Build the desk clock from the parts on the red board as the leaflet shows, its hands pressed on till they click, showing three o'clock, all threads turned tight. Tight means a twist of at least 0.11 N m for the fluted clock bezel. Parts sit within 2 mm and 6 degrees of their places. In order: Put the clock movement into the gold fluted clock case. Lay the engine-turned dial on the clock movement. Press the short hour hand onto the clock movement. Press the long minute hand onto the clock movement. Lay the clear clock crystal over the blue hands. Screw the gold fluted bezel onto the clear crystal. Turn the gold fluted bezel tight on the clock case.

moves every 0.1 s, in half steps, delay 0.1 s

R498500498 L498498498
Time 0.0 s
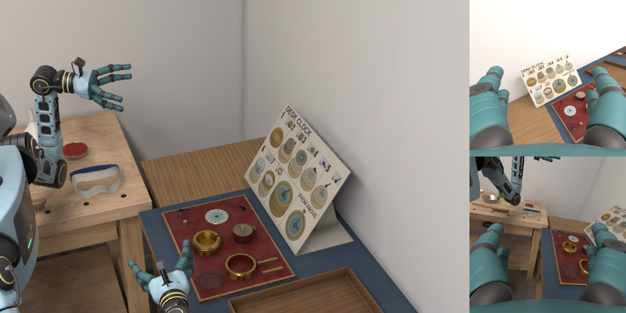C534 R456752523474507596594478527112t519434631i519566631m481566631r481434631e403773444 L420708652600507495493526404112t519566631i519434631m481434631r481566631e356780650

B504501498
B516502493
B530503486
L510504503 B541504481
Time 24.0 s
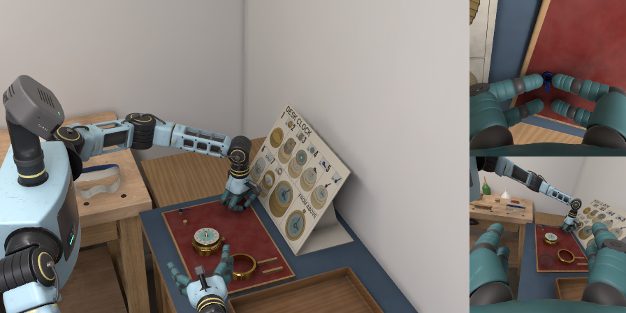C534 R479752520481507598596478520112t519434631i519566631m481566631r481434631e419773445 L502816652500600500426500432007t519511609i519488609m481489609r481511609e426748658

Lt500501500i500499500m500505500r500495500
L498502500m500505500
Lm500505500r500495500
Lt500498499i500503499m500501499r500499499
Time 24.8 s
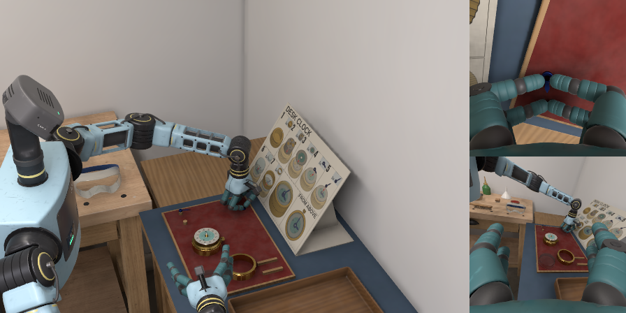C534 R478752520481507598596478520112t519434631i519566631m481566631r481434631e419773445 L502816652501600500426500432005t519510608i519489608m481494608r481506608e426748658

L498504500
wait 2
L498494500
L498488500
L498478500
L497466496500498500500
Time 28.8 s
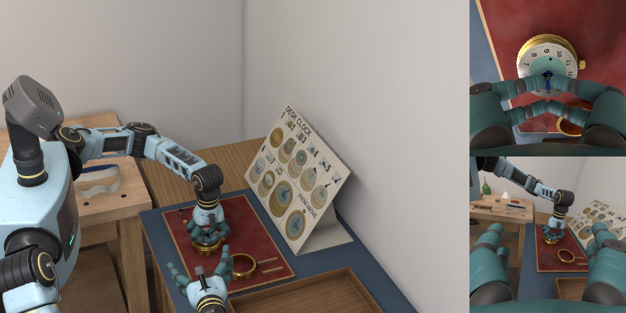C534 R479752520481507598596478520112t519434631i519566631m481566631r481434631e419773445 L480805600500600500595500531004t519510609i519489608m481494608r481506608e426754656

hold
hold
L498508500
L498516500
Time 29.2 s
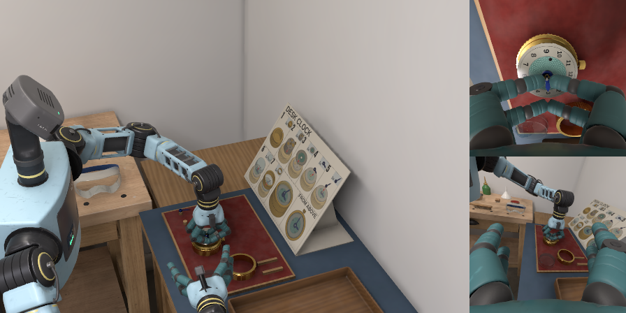C534 R479752520481507598596478520112t519434631i519566631m481566631r481434631e419773445 L480805600500600500595500531004t519509608i519489608m481494608r481506608e426754656

L498520500
L498524500
hold
hold
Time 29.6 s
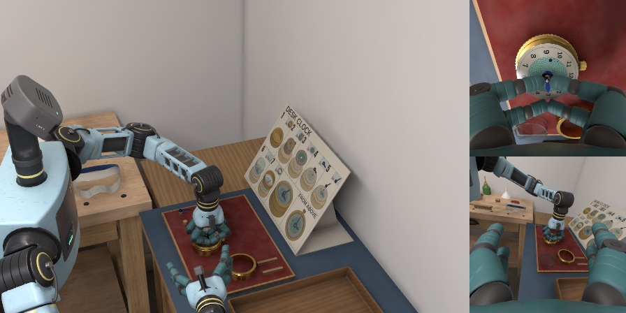C534 R478752520481507598596478520112t519434631i519566631m481566631r481434631e420773445 L480806600500600501595500531005t519509606i519489606m481494608r481506608e427754655

L498510500
L498502500
L498496500
L498490500
hold
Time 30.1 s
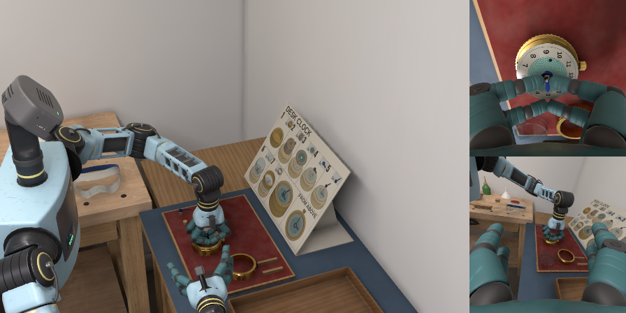C534 R479752520481507598596478520112t519434631i519566631m481566631r481434631e420773445 L480805600500600501595500531004t519509608i519489608m481494608r481506608e427754655

hold
L498496500i500505498m500503499r500498499
L498498500t500498498i500505497m500503498
L498500500t500497498
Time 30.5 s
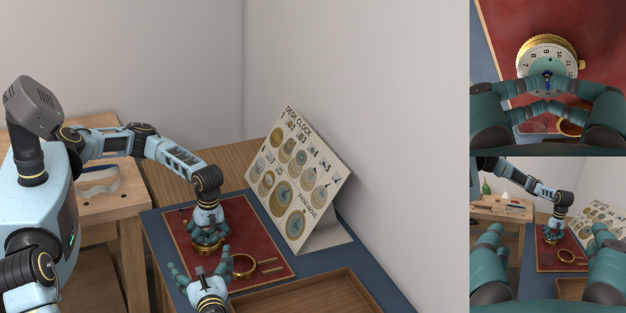C534 R479752520481507598596478520112t519434631i519566631m481566631r481434631e419773445 L480805600500600500595500531004t519509609i519489609m481494608r481506608e426754656

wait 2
L498500500t500498499i500504498m500502499
Lt500499500i500501500m500501500r500499500
Lt500501500i500499500m500499500r500501500
Lt500504500i500496500m500497500r500503500
Lt500506500i500494500m500495500r500505500
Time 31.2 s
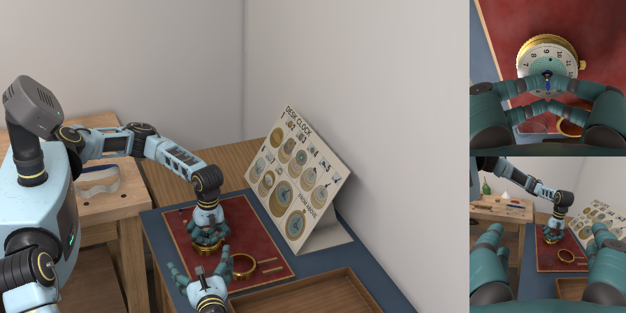C534 R479752520481507598596478520112t519434631i519566631m481566631r481434631e419773445 L480805600500600500595500531006t519510609i519488609m481493609r481508608e426754656

L496494503500502500500i500494500m500493500r500507500
L490472513500516500500i500498500m500494500
L480452529500534500500m500495500r500504501
L463454555500566500500
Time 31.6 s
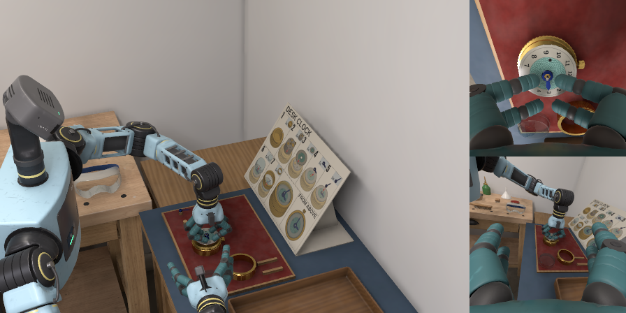C534 R479752520481507598596478520112t519434631i519566631m481566631r481434631e419773445 L478801602500600500597500523015t519515609i519484609m481486609r481514608e425752657

L446474578500594500500
L436492593500614500500r500501500
L430502600500622502500
L428504600500624502500
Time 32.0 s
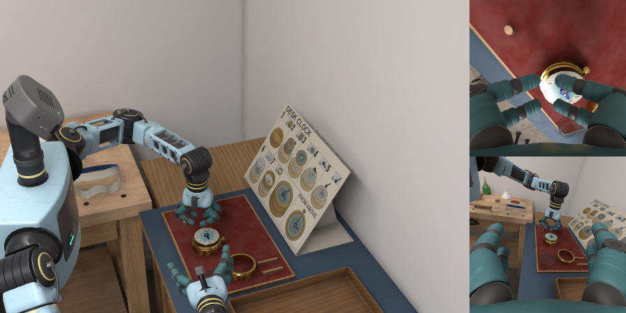C534 R479752520481507598596478520112t519434631i519566631m481566631r481434631e419773445 L469799616501600500594500465015t519515609i519484609m481484609r481515609e412746668

L430504600500624502500
L428506600500624502500
L432508598500622500500
L439516585500608500500
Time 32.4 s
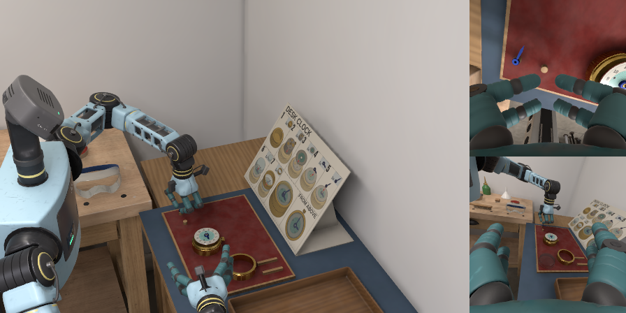C534 R479752520481507598596478520112t519434631i519566631m481566631r481434631e419773445 L458800633500600500547500412015t519515609i519484609m481484609r481515609e394736675

L450520567500586500500
L469516542500554502500
L485508520
hold
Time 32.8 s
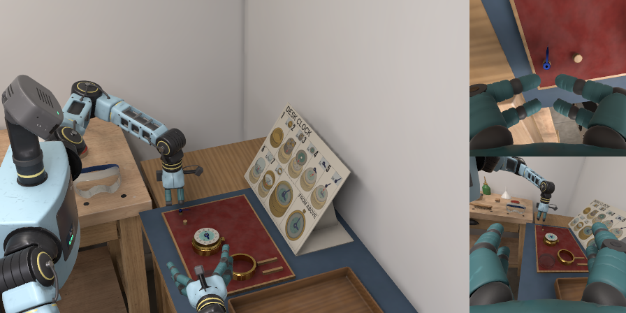C534 R478752520481507598596478520112t519434631i519566631m481566631r481434631e420773445 L452803642500600500511500401015t519515609i519484609m481484609r481515609e386731676

L498500500500502500500
hold
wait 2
L498524498
L498546498
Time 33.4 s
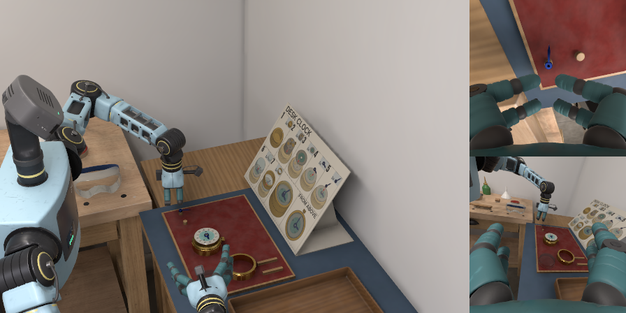C534 R479752520481507598596478520112t519434631i519566631m481566631r481434631e420773445 L452803642500600500509500400015t519515609i519484609m481484609r481515609e385731676

L496556499
L498548498
L498530498
hold
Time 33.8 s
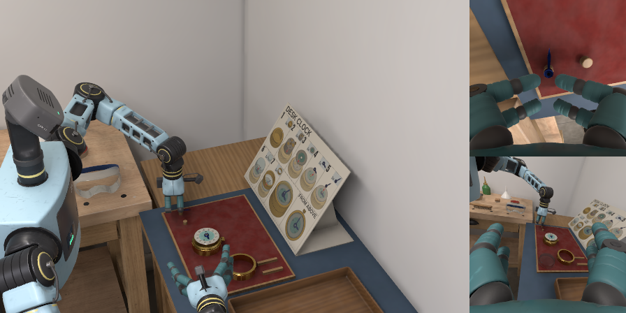C534 R479752520481507598596478520112t519434631i519566631m481566631r481434631e420773445 L452811642499600500509500400015t519515609i519484609m481484609r481515609e387733676

hold
hold
hold
Lt500495500i500505500m500505500r500495500
hold
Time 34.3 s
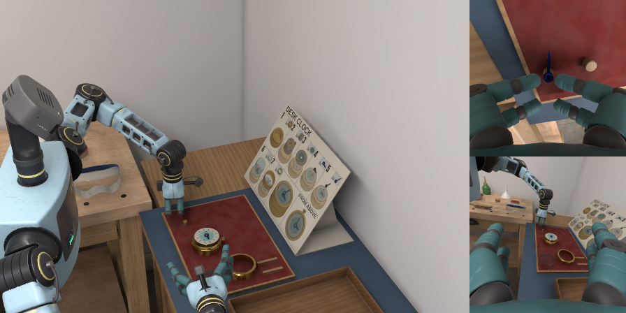C534 R479752520481507598596478520112t519434631i519566631m481566631r481434631e420773445 L452813642500600500509500400013t519515609i519485609m481485609r481515609e387733676

Lt500495500i500505500r500495500
Lt500495500i500505500m500505500r500495500
Lt500499500i500501500m500505500r500495500
Lt500501500i500499500r500495500
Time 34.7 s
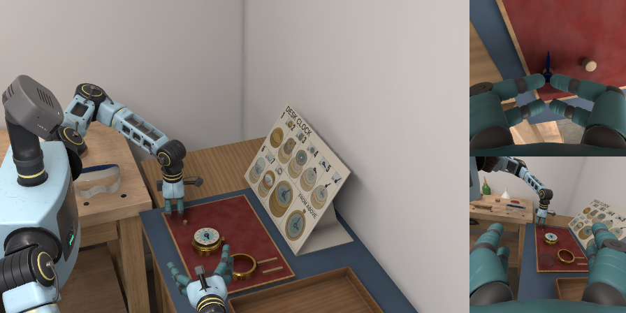C534 R479752520481507598596478520112t519434631i519566631m481566631r481434631e420773445 L452812642500600500509500400004t519509609i519489609m481491609r481508609e387733676

Lm500505500r500496500
Lt500498499i500503498m500501499r500499499
Lt500496498i500505497m500502497r500498497
Lm500502497
Li500504498
hold
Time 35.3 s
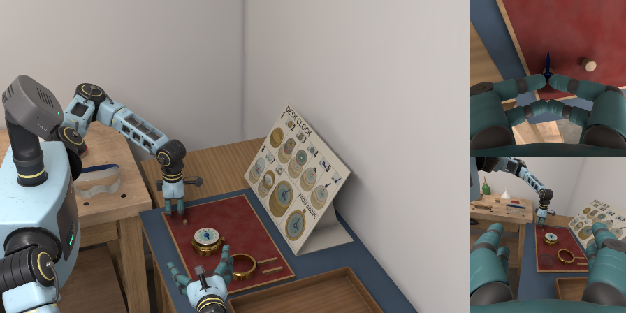C534 R479752520481507598596478520112t519434631i519566631m481566631r481434631e420773445 L452812642500600500509500400002t519509608i519490608m481493608r481506608e387733676

hold
L498492500
L498482498
L498462498
L501444492
L519432463500494500500
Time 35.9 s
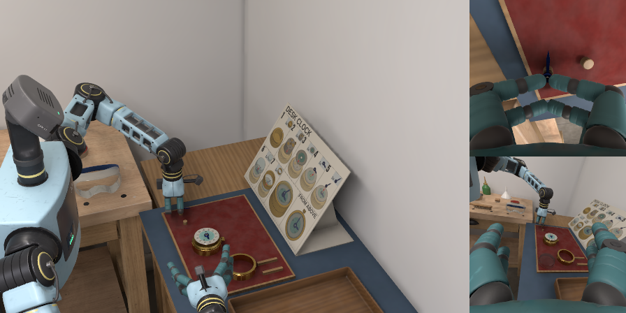C534 R479752520481507598596478520112t519434631i519566631m481566631r481434631e420773445 L452809642500600500510500400002t519509608i519490609m481493608r481506608e386732676

L539432428500486500500
L561452393500478500500e603554482
L572476373500474500500
L577492363500474500500
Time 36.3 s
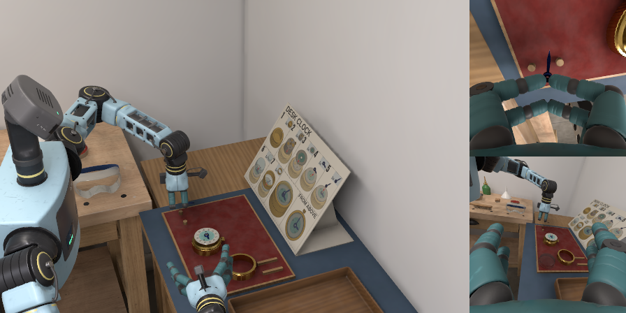C534 R478752520482507598596478520112t519434631i519566631m481566631r481434631e420773445 L458799630500600500518500402002t519509608i519490609m481493608r481506608e399739674

L577500363500474500500
L563508379500478500500
L550514405500482498500
L529514442500488498500
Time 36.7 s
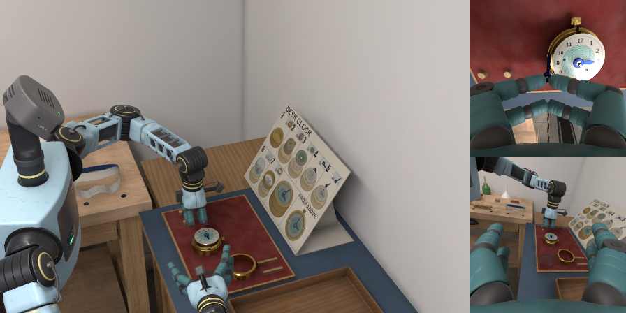C534 R479752520481507598596478520112t519434631i519566631m481566631r481434631e420773445 L471799608499600500532501405002t519509608i519490609m481493608r481506608e420748663

L512508472
hold
hold
hold
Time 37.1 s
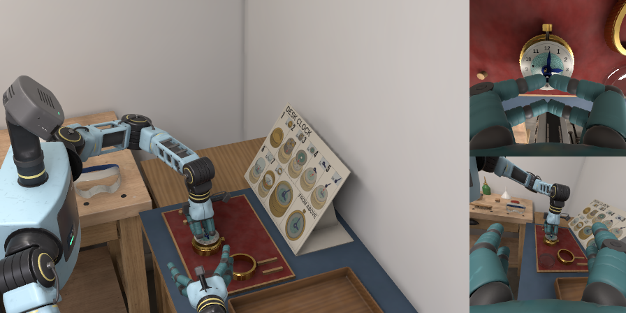C534 R479752520481507598596478520112t519434631i519566631m481566631r481434631e419773445 L473801603500600500536500407002t519509608i519490609m481493608r481506608e423750660

hold
L498500500500496500500
L500502500500490500500
L500504500500486500500
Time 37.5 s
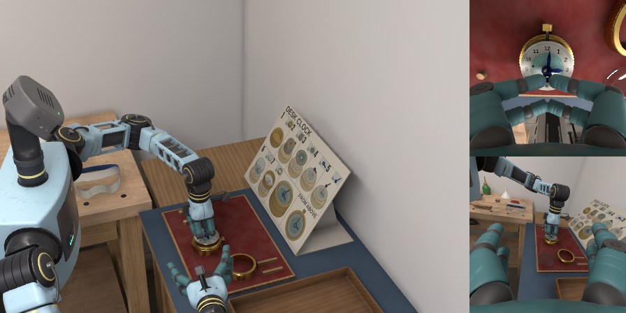C534 R479752520481507598596478520112t519434631i519566631m481566631r481434631e419773445 L474801603500600500537500407002t519509608i519490609m481493608r481506608e423750660

L500508500
L500510500
L498512500
L498510500
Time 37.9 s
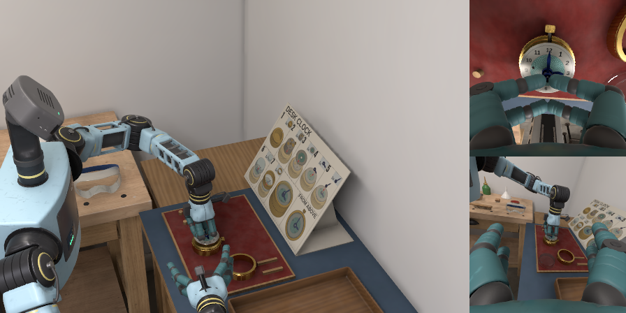C534 R479752520481507598596478520112t519434631i519566631m481566631r481434631e419773445 L474802603500600500542500409002t519509608i519490609m481493608r481506608e423750660

hold
hold
hold
L498508500
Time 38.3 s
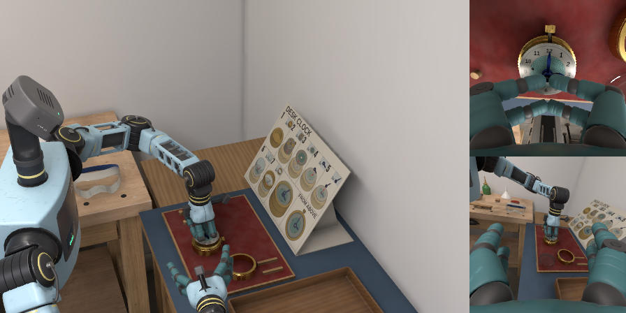C534 R479752520481507598596478520112t519434631i519566631m481566631r481434631e420773445 L474803603500600500541500409002t519509608i519490609m481493608r481506608e423751660

L498516500
L498522500
L498524500
hold
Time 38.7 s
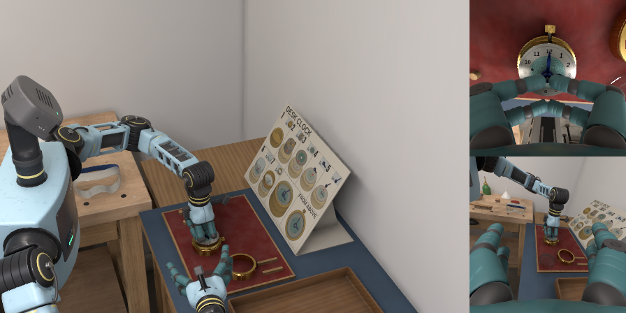C534 R478752520481507598596478520112t519434631i519566631m481566631r481434631e420773445 L474804603501600500542500409003t519508607i519490607m481493608r481506608e423751660

hold
L498512502
L498502502
L498496502
L498490500
